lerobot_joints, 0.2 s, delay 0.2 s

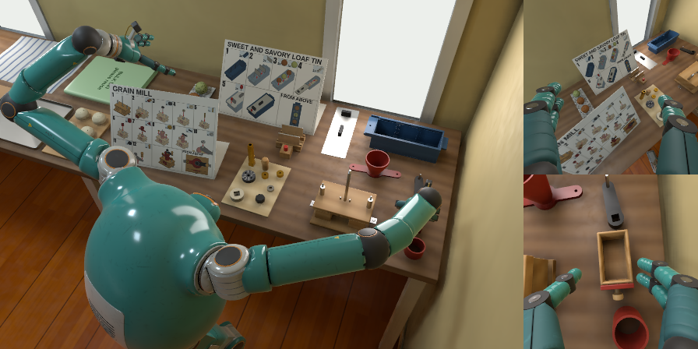R joints 96 65 -105 54 -49 45 -118, 680 -397 83, 42 22 -88, 40 -92 -3, 76, tips 0 -49 146, 12 44 147, -12 44 147. L joints 95 131 -30 122 -62 75 -74, 341 366 512, 79 -7 -61, -22 -96 -18, 126, tips 0 75 145, 12 -74 147, -12 -74 147. Torso joints 463. Base. Camera -245 -669 1338, 43 46 -77, 69 -72 -4
{"right_j1.pos": 96.4, "right_j2.pos": 64.9, "right_j3.pos": -104.8, "right_j4.pos": 54.4, "right_j5.pos": -48.9, "right_j6.pos": 44.5, "right_j7.pos": -117.8, "right_grip.pos": 60, "right_thumb_x.pos": 0.0, "right_thumb_y.pos": -48.9, "right_thumb_z.pos": 145.9, "right_index_x.pos": 11.5, "right_index_y.pos": 43.9, "right_index_z.pos": 146.8, "right_middle_x.pos": -11.5, "right_middle_y.pos": 43.9, "right_middle_z.pos": 146.8, "left_j1.pos": 95.1, "left_j2.pos": 131.0, "left_j3.pos": -30.2, "left_j4.pos": 122.3, "left_j5.pos": -61.7, "left_j6.pos": 75.4, "left_j7.pos": -73.9, "left_grip.pos": 100, "left_thumb_x.pos": 0.0, "left_thumb_y.pos": 75.1, "left_thumb_z.pos": 145.4, "left_index_x.pos": 11.5, "left_index_y.pos": -74.1, "left_index_z.pos": 146.5, "left_middle_x.pos": -11.5, "left_middle_y.pos": -74.1, "left_middle_z.pos": 146.5, "t1.pos": 462.7, "forward.pos": 0.0, "left.pos": 0.0, "turn_left.pos": 0.0}

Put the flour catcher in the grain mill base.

{"right_j1.pos": 95.4, "right_j2.pos": 64.6, "right_j3.pos": -104.6, "right_j4.pos": 54.1, "right_j5.pos": -49.5, "right_j6.pos": 44.1, "right_j7.pos": -119.6, "right_grip.pos": 58, "right_thumb_x.pos": 0.0, "right_thumb_y.pos": -46.0, "right_thumb_z.pos": 145.9, "right_index_x.pos": 11.5, "right_index_y.pos": 44.9, "right_index_z.pos": 146.8, "right_middle_x.pos": -11.5, "right_middle_y.pos": 44.9, "right_middle_z.pos": 146.8, "left_j1.pos": 95.0, "left_j2.pos": 130.9, "left_j3.pos": -30.1, "left_j4.pos": 122.3, "left_j5.pos": -61.7, "left_j6.pos": 75.4, "left_j7.pos": -73.8, "left_grip.pos": 100, "left_thumb_x.pos": 0.0, "left_thumb_y.pos": 75.2, "left_thumb_z.pos": 145.4, "left_index_x.pos": 11.5, "left_index_y.pos": -74.1, "left_index_z.pos": 146.5, "left_middle_x.pos": -11.5, "left_middle_y.pos": -74.1, "left_middle_z.pos": 146.5, "t1.pos": 462.8, "forward.pos": 0.0, "left.pos": 0.0, "turn_left.pos": 0.0}
